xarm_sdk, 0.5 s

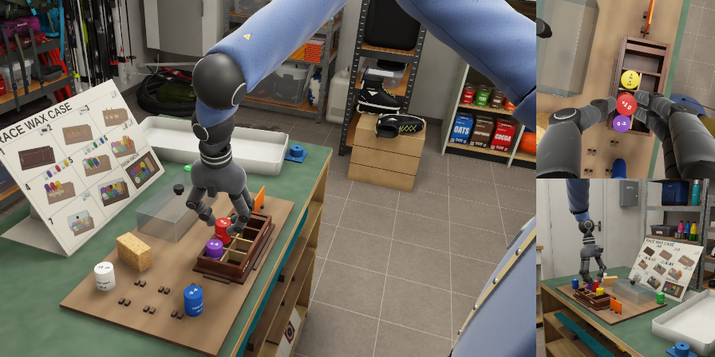R 690 -3 103, 10 -20 -97, -90 -45 1, 26, tips 0 -26 176, 15 23 178, -15 23 178. Camera 146 590 687, 51 -70 -51, -79 -61 6
arm.set_servo_cartesian([690.4, -2.7, 103.3, 179.6, -13.0, -63.5])
arm.set_gripper_position(146)
arm.move_thumb(0.0, -25.7, 175.8)
arm.move_index(15.2, 22.8, 177.8)
arm.move_middle(-15.2, 23.3, 178.2)

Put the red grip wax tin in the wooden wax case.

arm.set_servo_cartesian([690.4, -3.4, 75.9, 179.7, -12.7, -63.4])
arm.set_gripper_position(64)
arm.move_thumb(0.0, -15.3, 172.4)
arm.move_index(15.2, 15.5, 175.1)
arm.move_middle(-15.2, 14.5, 175.7)
